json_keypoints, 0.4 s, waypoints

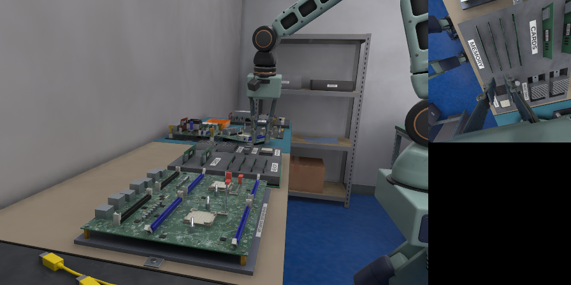R 420 -157 77, 0 -14 -99, 100 0 1, 24. Base. Camera 354 792 252, 21 -96 -21, -97 -22 3
{"arm": {"points": [419.2, -139.2, 195.9, 397.6, -156.5, 77.0, 441.8, -156.7, 77.2]}, "base": [0.0, 0.0, 0.000]}

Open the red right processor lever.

{"arm": {"points": [432.9, -4.4, 196.1, 411.2, -11.1, 76.2, 455.4, -11.7, 76.4]}}
